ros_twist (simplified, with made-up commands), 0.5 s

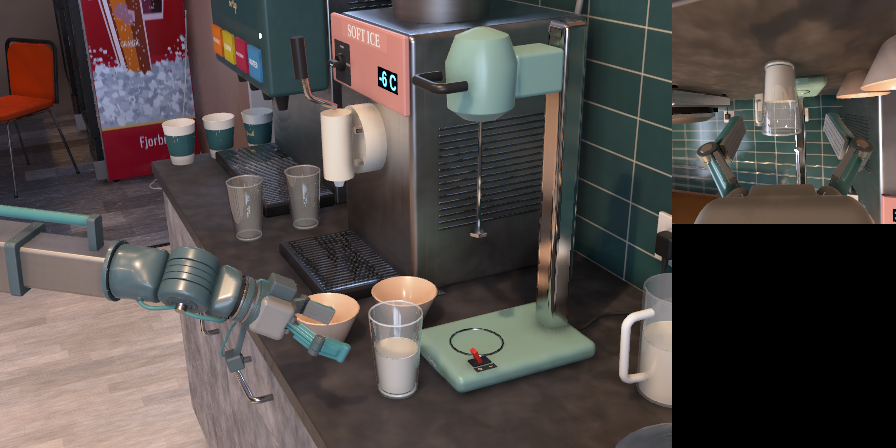R 803 -401 98, 85 -15 -50, 17 98 0, 96. Camera 450 -1377 692, 32 87 -38, 93 -36 -5

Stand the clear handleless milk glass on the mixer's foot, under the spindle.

twist: {linear: {x: 0.127, y: -0.034, z: -0.027}, angular: {x: 0.00, y: 0.00, z: 0.00}}
gripper: {position: 0.096}
